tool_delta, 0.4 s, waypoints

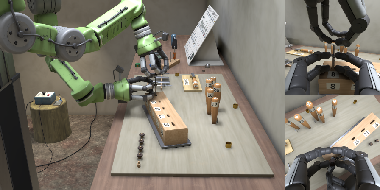R 51 386 1124, 36 91 -20, -48 0 -88, 0, tips 18 -8 130, 18 5 130, -18 14 130, -18 -15 130. L 29 432 1135, 98 1 19, 19 0 -98, 9, tips 18 13 130, 18 -12 131, -18 -13 131, -18 14 131. Base. Camera 535, -1 38 93, 100 3 0

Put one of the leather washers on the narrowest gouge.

R493500516500500500501t500501499i500497498m500497499r500503499 L520471455499501500504t500502500i500497500m500498500r500501500 B499499500
